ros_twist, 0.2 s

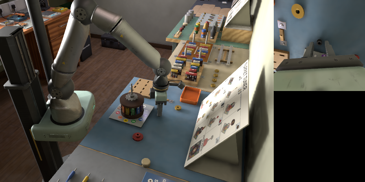R 489 -38 30, 0 0 -100, 3 -100 0, 35. Base. Camera 433 -862 703, -5 82 -57, 100 5 -1

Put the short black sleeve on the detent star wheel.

twist: {linear: {x: 0.001, y: 0.001, z: -0.051}, angular: {x: 0.00, y: 0.00, z: 0.00}}
gripper: {position: 0.035}
cmd_vel: {linear: {x: 0.000, y: 0.000}, angular: {z: 0.00}}
